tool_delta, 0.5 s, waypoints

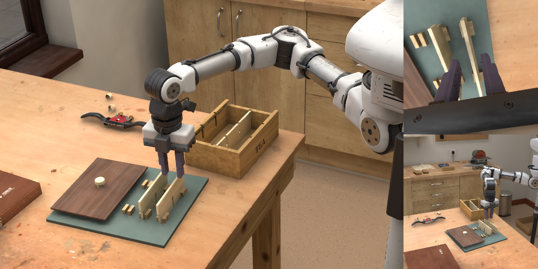R -125 894 1297, 0 100 0, 93 0 -37, 28. Base. Camera 992, -3 52 85, 100 6 0

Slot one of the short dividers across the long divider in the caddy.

R496500551 B500500500
